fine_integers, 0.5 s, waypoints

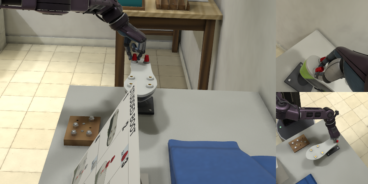R 594 42 969, 0 0 -100, 100 1 0, 5, tips 13 26 105, 13 51 106, 5 37 60, -8 33 54, -18 33 48. Base. Camera 583 -1344 1499, 2 90 -43, 100 0 4
59399,4207,96921,22114,22303,-19,531,1303,2617,10501,1328,5110,10576,513,3706,5993,-803,3303,5449,-1764,3320,4836,0,0,0

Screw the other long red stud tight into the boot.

59354,4281,96965,22059,22306,45,604,224,2705,10505,2424,5112,10568,511,3698,5992,-806,3306,5416,-1732,3322,4793,-21,-8,-1
